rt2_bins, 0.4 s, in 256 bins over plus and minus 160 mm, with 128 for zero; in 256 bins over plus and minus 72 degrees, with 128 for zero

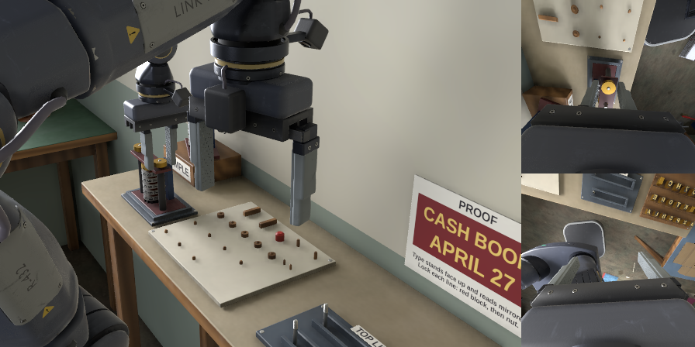R 232 -306 300, 0 0 -100, 0 -100 0, 110. L 542 165 110, -1 0 -100, -96 29 1, 35. Camera -198 -657 567, 72 56 -41, 62 -79 0

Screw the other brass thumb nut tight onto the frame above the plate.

0 128 128 128 128 128 128 0 128 128 128 128 128 128 255
